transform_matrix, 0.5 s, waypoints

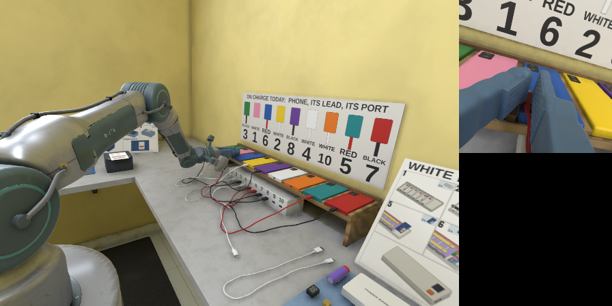R 535 707 131, 95 30 -2, 30 -95 0, 6. Base. Camera 275 -291 426, 21 94 -28, 98 -21 4
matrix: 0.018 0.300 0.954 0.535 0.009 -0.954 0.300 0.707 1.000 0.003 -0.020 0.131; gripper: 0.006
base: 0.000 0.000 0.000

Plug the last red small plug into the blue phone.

matrix: 0.020 0.299 0.954 0.534 0.011 -0.954 0.299 0.705 1.000 0.004 -0.023 0.122; gripper: 0.015
